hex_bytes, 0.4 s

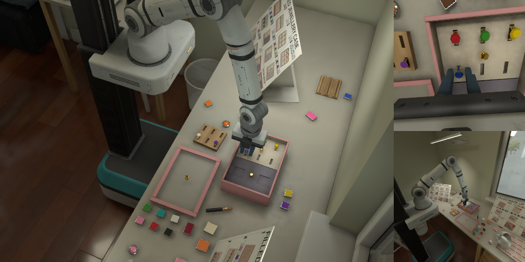R 172 1214 820, -1 100 0, 92 1 -39, 22. Base. Camera 1279, 0 80 60, 100 0 0

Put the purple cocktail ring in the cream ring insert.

8077906C3800800800CCB800800800
